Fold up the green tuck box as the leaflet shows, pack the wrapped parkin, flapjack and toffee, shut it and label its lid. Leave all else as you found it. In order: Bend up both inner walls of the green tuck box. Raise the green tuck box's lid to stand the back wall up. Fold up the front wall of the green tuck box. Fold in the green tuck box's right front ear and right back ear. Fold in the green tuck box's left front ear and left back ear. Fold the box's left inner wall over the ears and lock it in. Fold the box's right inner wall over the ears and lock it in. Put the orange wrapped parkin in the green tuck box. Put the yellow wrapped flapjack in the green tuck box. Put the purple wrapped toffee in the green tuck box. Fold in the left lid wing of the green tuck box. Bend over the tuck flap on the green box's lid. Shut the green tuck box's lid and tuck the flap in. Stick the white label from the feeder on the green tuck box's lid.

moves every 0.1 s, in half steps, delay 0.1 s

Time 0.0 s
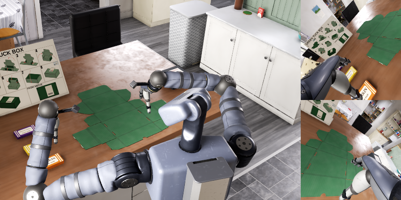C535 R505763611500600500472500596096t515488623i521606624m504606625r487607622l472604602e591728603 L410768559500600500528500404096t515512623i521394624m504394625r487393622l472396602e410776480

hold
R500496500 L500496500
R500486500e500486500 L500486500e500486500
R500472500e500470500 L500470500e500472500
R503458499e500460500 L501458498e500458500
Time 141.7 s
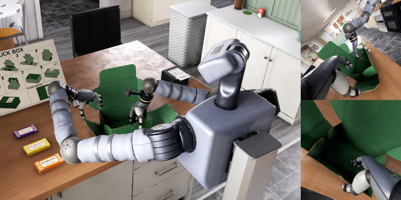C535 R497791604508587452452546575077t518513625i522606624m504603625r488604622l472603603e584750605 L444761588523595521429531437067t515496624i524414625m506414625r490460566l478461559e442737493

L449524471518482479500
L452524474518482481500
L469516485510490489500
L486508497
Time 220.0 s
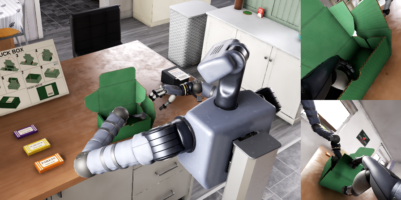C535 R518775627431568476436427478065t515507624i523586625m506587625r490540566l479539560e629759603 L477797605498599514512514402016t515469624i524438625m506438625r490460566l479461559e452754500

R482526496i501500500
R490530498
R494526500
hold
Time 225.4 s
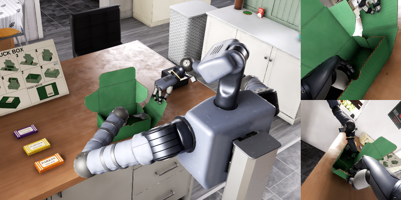C535 R523772630483598491412481456000t515535624i523547625m502549624r490540559l479540554e623735618 L477797605498599514512514402015t515468624i524438625m506438625r490460566l479461559e452754500

R493530502513500471500
R486534497514500469500 Lt504503501
R481534493514500473500t501527489i495490495m503492495r500501499l500501499
R479534492513500477500
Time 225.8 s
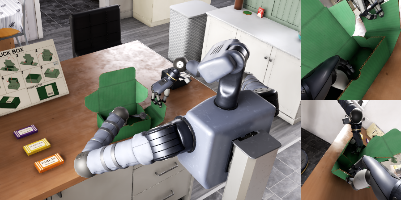C535 R522778629503600501411504455000t515535624i526546624m504548623r490541557l478541552e615732619 L477797605498599514512514402016t515469624i524438625m506438625r490460566l479461559e452754500

R479534492510500478500e456488505
R476534489508498479500i493489495m498494497r500501499l500501499
R476532489507498481500
R476530489505500485500
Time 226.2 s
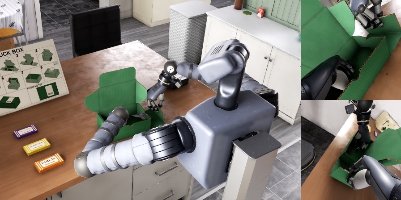C535 R519784628519598509413521456000t516535624i526547625m506549624r490542556l478542551e606730620 L478797606498599514512514402016t515469624i524438625m506438625r490460566l479461559e452754500

R481522493504500489500i493487494m499492496r499501499
hold
R492506499
hold
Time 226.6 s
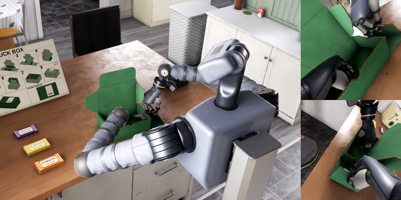C535 R518787627524596511414527457000t514535624i521548625m505549624r490542556l478542551e602730619 L478797606498599514512514402016t515468624i524438625m506438625r490460566l479461559e452754500

hold
Lt505503501
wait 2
R489508500500498500500
R485512499
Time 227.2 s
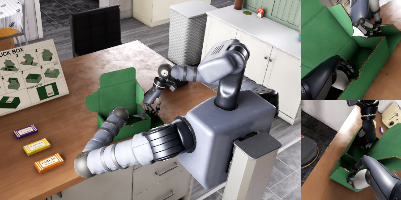C535 R518787627524596512414527457000t514535624i521548625m505549624r490543556l478542551e601730619 L478797605498599514512514402015t515468624i524438625m506438625r490460566l479461559e452754500

R484512496500500500500
R486510497 Lt506504501
hold
hold
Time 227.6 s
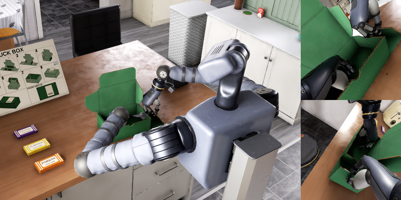C535 R517788626526596513414529458000t514535624i521548625m505548624r490543556l478542551e600730619 L478797606498599514512514402016t515469624i524438625m506438625r490460566l479461559e452754500

R490502498497498501500
hold
hold
hold
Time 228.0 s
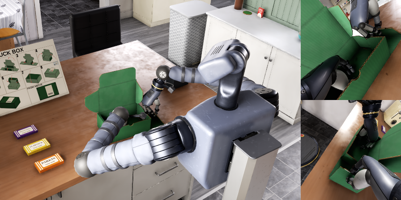C535 R517788626526596513414529457000t514535624i521548625m505548624r490543556l478542551e600730619 L478797606498599514512514402016t515469624i524438625m506438625r490460566l479461559e452754500

hold
R493490502495500509500
R497478503493500514500 Lt507503501
R501472504490498516500
R501472504490498516500
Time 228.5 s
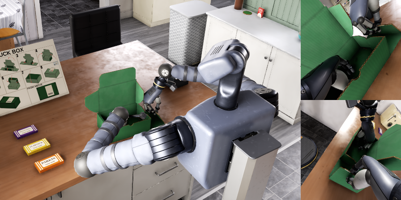C535 R517784627520598510413522456000t514535624i521548625m505548624r490543555l478542551e604730619 L477797606498599514512514402016t515469624i524438625m506438625r490460566l479461559e452754500

R501472504489500517500
R499472504489500517500
R499474504489500517500
R499476504491500518500
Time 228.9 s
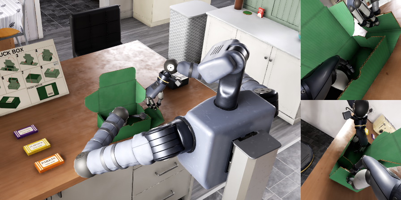C535 R518778627509600504411510456000t514535624i521548625m505548625r490543555l478542551e609730620 L477797605498599514512514402016t516469624i524438625m506438625r490460566l479461559e452754500

R499486504493500512500 Lt506504502
hold
hold
hold
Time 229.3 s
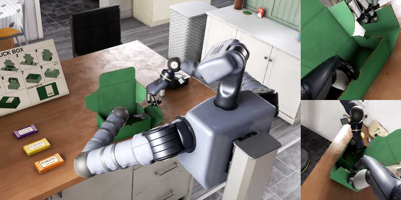C535 R518776627504600502411504456000t514535624i521548625m505549625r490543555l478542551e612731620 L477797606498599514512514402015t516468625i524438625m506438625r490460566l479461559e452754500

Rt501520492i499488495m500495497 Lt505504501
R497502503t500507498i500496499m500498499
Rt500499500i500501500m500501500
R497502503t500498500i499502500m500502500
Rt500498500i499505501m500504500
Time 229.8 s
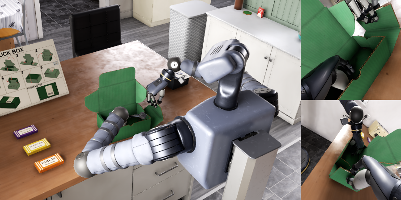C535 R518776627504600502410504456001t514533624i521548625m506549625r490543555l478542551e612731620 L477797606498599514512514402016t515469624i524438625m506438625r490460566l479461559e452754500

Rt500498499i499507501m500505500
Rt501490500i500517500m500515501r500500504l501498503
Rt501480500i501528501m500522501r500499505l501497504
Ri502524499m500520501r500498508l500499504
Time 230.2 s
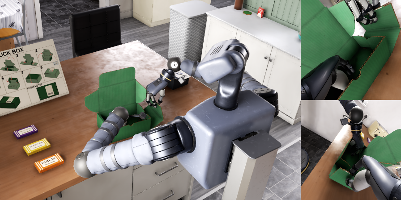C535 R517776627503600501411504455017t514526624i520556626m506560625r490542558l478541552e612731620 L477797606498599514512514402016t516469624i524438625m506438625r490460566l479461559e452754500

Rt500491500i502515500r500500504l501498503 Lt504504501
Rt501500500i502505500r500501503l501498503
Rt500505500r500500502l501499503
Rr500500502
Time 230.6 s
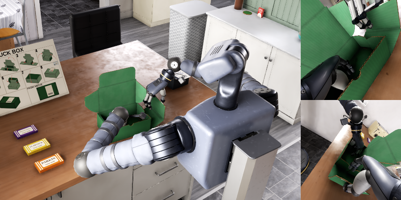C535 R517776627503600501411504455048t515513624i523576626m506576626r490542563l479538557e612731620 L477797606498599514512514402016t515469624i524438625m506438625r490460566l479461559e452754500

hold
R499502504t500503500r500499501l500500501 Lt504504502
R501498504l500500501
R501494504499500504500r500499501
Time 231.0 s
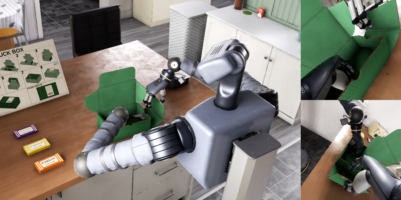C535 R518776627503600501411504455044t515517624i523576626m506576626r490541565l479539559e612731620 L477797606498599514512514402016t515469624i524438625m506438625r490460566l479461559e452754500

R500484506495500509500t500501500 Lt503504501
R500474506493502514500t500499500
R499466508491504518500e525496501
R502464507491504520500
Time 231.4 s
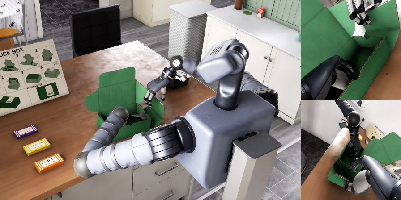C535 R518771627495600498410495456044t515517624i523576626m506576626r490540566l478539559e616731620 L477797606498599514512514402016t515469625i524438625m506438625r490460566l479461559e452754500

R502464507491502520500
R501468509489502517500
R498480506
R498496506497502503500
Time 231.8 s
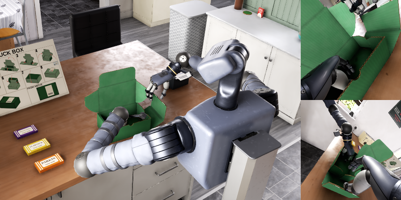C535 R518763628482598491411480459044t515517624i523576626m506576626r490540566l478539559e620731619 L478797606498599514512514402016t515469624i524438625m506438625r490460566l479461559e452754500

hold
hold
R530516517495504513500t500497500i501504500m501504500
R560528533490508528500t500490500i501510500m501511500
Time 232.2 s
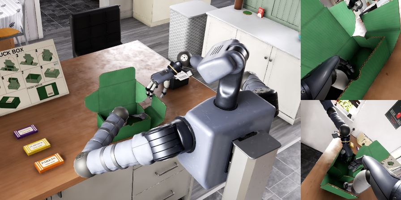C535 R518763628480598491411478460044t515517624i523577626m506576626r490540566l478539559e623733618 L477797606498599514512514402016t515469624i524438625m506438625r490460566l479461559e452754500

R579534540485512535500
R575532538486512533500
R556534529490510528500 Lt503504501
R536534519491508524500e539528469
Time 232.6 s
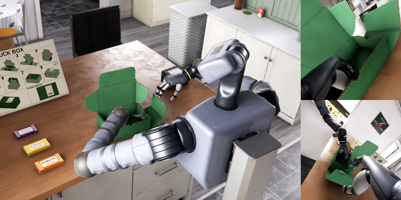C535 R533769635456589485416454470064t515508624i524586626m507586626r490540566l478539559e640742610 L478797606498599514512514402016t514469624i524438625m506438625r490460566l479461559e452754500

R522534515492510521500
R515534512494510517500
R506538506494506517500
R497542503494504517500
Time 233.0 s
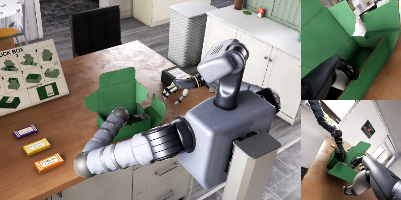C535 R538775637442580484423440478064t515507624i524586626m507587626r490540566l478539559e644748604 L478797606498599514512514402016t514469624i524438625m506438625r490460566l479461559e452754500

R485538499495500515500
R477528494495498513500
R469512491497496509500
R467502490498496506500
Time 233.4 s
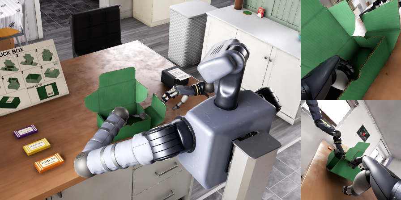C535 R534781635434573481430431481064t515507624i524586626m507587626r490540566l478539559e640755602 L478797606498599514512514402016t514469624i524438625m506438625r490460566l479461559e452754500

R467498490499496504500
R468502488499496504500e482504504 Lt504504502
R468504488499496504500i499500500
R468508488i499500499
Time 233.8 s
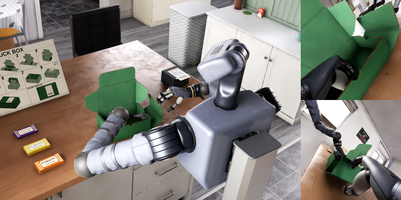C535 R528781632432570478433429479064t515507624i524586626m507587626r490540566l478539559e635757602 L478797606498599514512514402016t514469624i524438625m506438625r490460566l479461559e452754500

R468512488499498502500
R469518491499496504500
R471522492
R473522492499498504500
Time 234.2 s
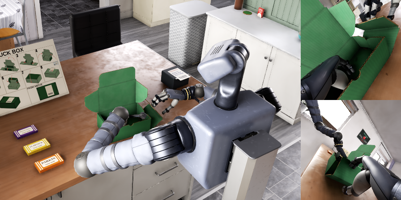C535 R521783629431568476436427478065t515507624i523586625m507587626r490540566l478539559e630760601 L478796606498599514512514402015t514468625i524438625m506438625r490460566l479461559e452754500

R482516496
Ri501500501 Lt504505501
hold
Rm499500499
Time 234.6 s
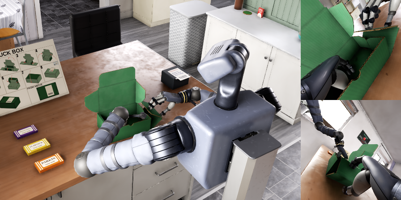C535 R519785627430567476437426478065t515507624i524587626m507586626r490540566l478539559e628761601 L478796606498599514512514402016t514469625i524438625m506438625r490460566l479461559e452754500

Lt504504501
R494510500499500502500
R490514498499500504500
R488516498496498505500m501500501 Lt504504501
R487516500496498505500
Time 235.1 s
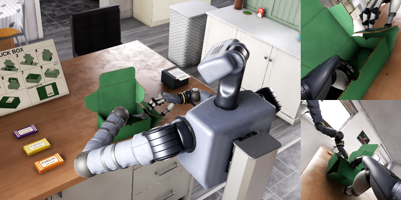C535 R518786627428565475439424478064t515507624i524586626m506586625r490540566l478539559e626763600 L478797606498599514512514402016t514469624i524438625m506438625r490460566l479461559e452754500

R489512500499498504500
Ri499500500
Lt504504501
hold
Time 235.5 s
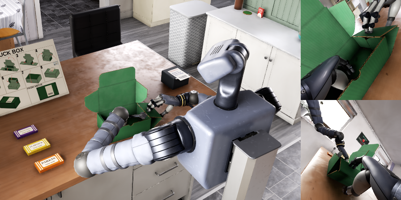C535 R517787626427563473441422478065t515507624i524586626m507587626r490540566l478539559e624764599 L478797606498599514512514402016t515469624i524438625m506438625r490460566l479461559e452754500

Ri500500499
Rt500504500i500501500
R496500505t500506500i501500500
R494496504501500496500t500508500i500496500m500496499r500500499
R493494502t500507500i500494500m500495499r500500498l501501499
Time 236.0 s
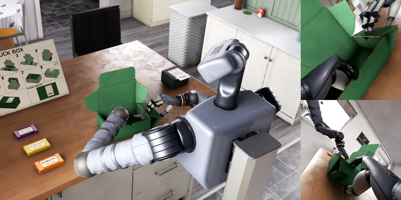C535 R516787626427563473441423478060t515511624i524587625m507586626r490540566l478539559e624764599 L478797606498599514512514402016t515469624i524438625m506438625r490460566l479461559e452754500

R493494502499500496500t501507499i500494500m500494499l501501498
R493494502500500494500t500503500i500495500m500495500r500500501l500500501
R493492502502500494500i500495500m500496501
R490492498501498496500t500503500i500498500m500499500
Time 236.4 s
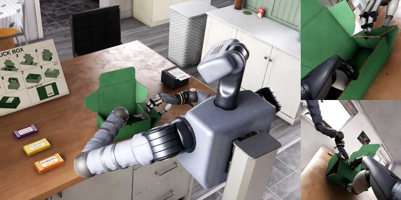C535 R515785626430566474438425477047t515517624i524579625m507579625r490540565l479539559e625762601 L478797606498599514512514402016t515469624i524438625m506438625r490460566l479461559e452754500

R485494495501496496500t501521496i499491499m499492498r500500498l500500498
R481496493502494494500t503534490i499485497m499486496r500500497l501500497
R481496493502496494500t500496500i501500500m500499501r500500501l501500500e491486514
R482496491502496494500t499485502i501505501m500504502r500500502
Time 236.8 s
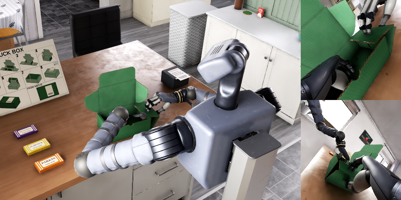C535 R513784624433569473436428474023t516533622i523571624m506572623r490540564l479539558e623760603 L478797606498599514512514402016t515469624i524438625m506438625r490460566l479461559e452754500

R484500492503496492500t499480503i501507501
R489502496t500491501m500504501l500500501 Lt505504502
Rt500499500i499500500
Rt500502500i500499500m501501501
